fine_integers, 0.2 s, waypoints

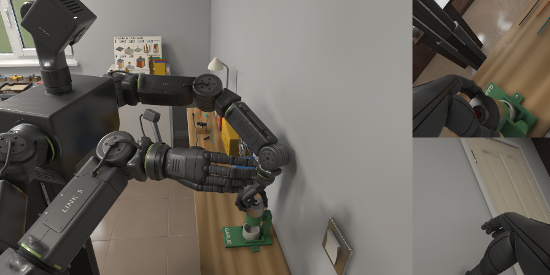R 541 -182 500, 80 54 -24, 60 -71 38, 81, tips 13 -10 103, 18 89 104, 3 90 105, -11 90 102, -24 88 86. L 568 119 137, 30 4 -95, 94 14 30, 52, tips 12 -4 105, 21 -69 105, 5 -70 105, -8 -35 47, -19 -35 43. Base. Camera 597 -603 791, -22 84 -50, 97 26 1
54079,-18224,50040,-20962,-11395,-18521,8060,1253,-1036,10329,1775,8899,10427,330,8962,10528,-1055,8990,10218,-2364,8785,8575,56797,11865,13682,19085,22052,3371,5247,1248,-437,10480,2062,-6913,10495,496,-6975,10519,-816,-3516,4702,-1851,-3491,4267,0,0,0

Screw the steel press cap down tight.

54104,-18257,50034,-20956,-11404,-18533,8060,1252,-1034,10330,1776,8898,10428,330,8961,10529,-1056,8989,10218,-2364,8784,8576,56854,11792,13610,18862,22184,3475,3829,1248,-837,10480,2062,-6713,10495,496,-6675,10519,-816,-3616,4702,-1826,-3493,4261,2,-5,1
